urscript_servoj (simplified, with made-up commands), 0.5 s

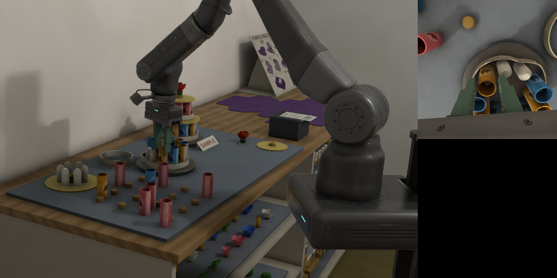R joints 35 52 79 0 48 -71, 471 -369 86, 0 0 -100, 59 -81 0, 31. Torso joints 474. Base. Camera 524 1281 595, -11 -95 -28, -99 9 5
servoj([0.6132, 0.9135, 1.3832, 0.0007, 0.8409, -1.2417])
rq_move(184)
set_torso([0.474])
set_base([0.000, 0.000, 0.0000])

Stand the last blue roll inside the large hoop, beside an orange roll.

servoj([0.5733, 0.8572, 1.4081, -0.0239, 0.8799, -1.2559])
rq_move(175)
